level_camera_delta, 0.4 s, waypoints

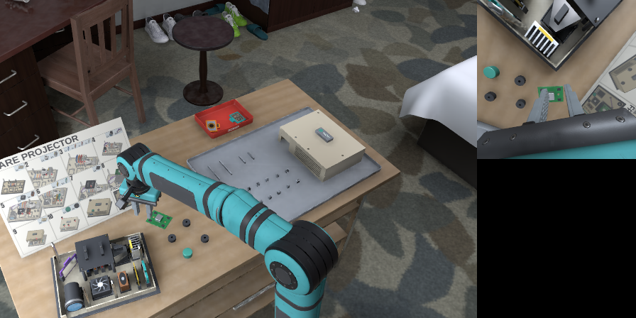R -229 1127 851, -1 100 -1, -97 0 23, 30. Camera 1216, 4 72 70, 100 -6 0

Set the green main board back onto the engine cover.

R538548540501521500500
